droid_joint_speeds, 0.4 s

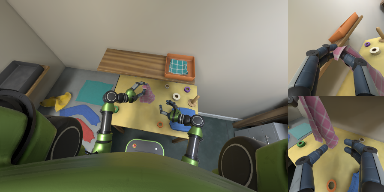R joints 14 -27 118 72 -92 17, 410 -97 241, 75 52 -41, 57 -82 0, 41, tips 0 -30 146, 12 28 147, -12 29 147. L joints 4 -17 122 59 -82 -23, 483 52 354, 74 -67 6, -39 -50 -77, 0, tips 0 4 141, 12 -5 145, -12 -5 145. Torso joints 751. Base. Camera 94 8 957, 45 6 -89, 13 -99 0

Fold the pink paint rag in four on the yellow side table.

[0.00, 0.00, 0.00, 0.00, 0.00, 0.00, 0.68, 0.000, 0.000, 0.000, 0.000, 0.000, 0.000, 0.000, 0.000, 0.000, -0.12, -0.16, 0.05, -0.18, 0.49, -0.26, 1.00, 0.000, 0.000, 0.000, 0.000, 0.000, 0.000, 0.000, 0.000, 0.000, 0.000, 0.000, 0.000, 0.000]
